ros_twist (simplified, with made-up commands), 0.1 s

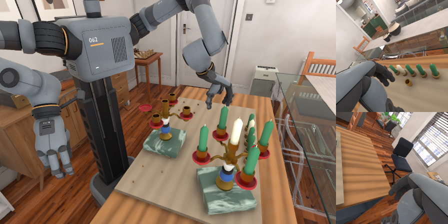R 417 -366 180, 0 1 -100, 88 -47 -1, 49, tips 16 14 123, 27 80 125, 6 80 124, -13 40 67. L 606 133 227, 0 -1 -100, -41 -91 0, 61, tips 17 -8 123, 27 -85 125, 6 -85 124, -13 -40 66. Base. Camera 869 -441 567, -57 63 -53, 75 67 -1

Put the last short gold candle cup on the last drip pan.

right_twist: {linear: {x: 0.000, y: 0.000, z: 0.000}, angular: {x: 0.00, y: 0.00, z: 0.00}}
right_gripper: {position: 0.049}
right_thumb: {thumb_x: 0.000, thumb_y: 0.000, thumb_z: 0.000}
right_index: {index_x: 0.000, index_y: 0.000, index_z: 0.000}
right_middle: {middle_x: 0.000, middle_y: 0.000, middle_z: 0.000}
right_ring: {ring_x: 0.000, ring_y: 0.000, ring_z: 0.000}
left_twist: {linear: {x: 0.087, y: 0.142, z: -0.164}, angular: {x: -0.01, y: 0.05, z: 0.80}}
left_gripper: {position: 0.060}
left_thumb: {thumb_x: 0.000, thumb_y: 0.000, thumb_z: 0.000}
left_index: {index_x: 0.000, index_y: 0.000, index_z: 0.000}
left_middle: {middle_x: 0.000, middle_y: 0.000, middle_z: 0.000}
left_ring: {ring_x: 0.000, ring_y: 0.000, ring_z: 0.000}
cmd_vel: {linear: {x: 0.000, y: 0.000}, angular: {z: 0.00}}
